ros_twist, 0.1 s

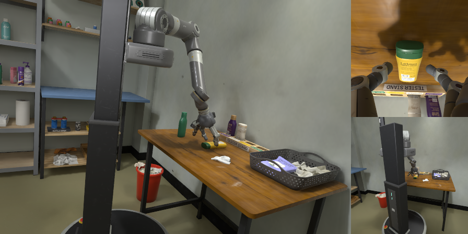R 483 139 800, 42 13 -90, -29 96 0, 73, tips 0 -49 176, 30 124 157, 0 47 178, -30 125 157. Base. Camera -46 -1096 1162, 23 95 -19, 97 -21 13

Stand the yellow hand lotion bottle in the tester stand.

twist: {linear: {x: 0.036, y: 0.005, z: -0.085}, angular: {x: 0.00, y: 0.00, z: 0.00}}
gripper: {position: 0.074}
thumb: {thumb_x: 0.000, thumb_y: 0.000, thumb_z: 0.000}
index: {index_x: 0.000, index_y: 0.000, index_z: 0.000}
middle: {middle_x: 0.000, middle_y: 0.000, middle_z: 0.000}
ring: {ring_x: 0.000, ring_y: 0.000, ring_z: 0.000}
cmd_vel: {linear: {x: 0.000, y: 0.000}, angular: {z: 0.00}}
